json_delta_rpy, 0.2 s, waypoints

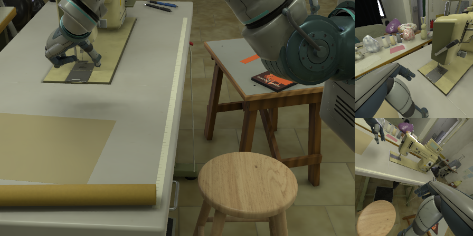R 479 19 976, 0 0 -100, 82 57 0, 93, tips 15 -10 122, 21 103 119, 4 105 123, -13 105 119, -28 101 98. L 534 517 881, 36 -32 -88, -57 -82 7, 80, tips 15 0 122, 24 -95 122, 6 -95 123, -8 -32 78, -18 -32 71. Camera -546 548 1351, 83 -21 -51, -24 -97 -1

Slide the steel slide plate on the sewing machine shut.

{"done": true}
